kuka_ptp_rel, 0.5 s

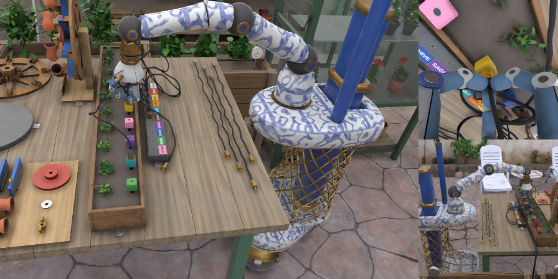R joints -14 54 -15 48 7 75 68, 687 60 132, 8 -9 -99, 44 -89 12, 6, tips 0 -10 130, 9 7 131, -9 7 131. Torso joints 492. Base. Camera 698 1093 805, -22 -75 -63, -97 21 9

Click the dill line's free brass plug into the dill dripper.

PTP_REL {A1 0.01, A2 -1.26, A3 -0.13, A4 -2.29, A5 -0.18, A6 3.40, A7 0.11}
GRIP(25.6)
SET_thumb({thumb_x 0.0, thumb_y -33.2, thumb_z 20.1})
SET_index({index_x 38.0, index_y 21.9, index_z 32.0})
SET_middle({middle_x -37.2, middle_y 21.4, middle_z 32.0})
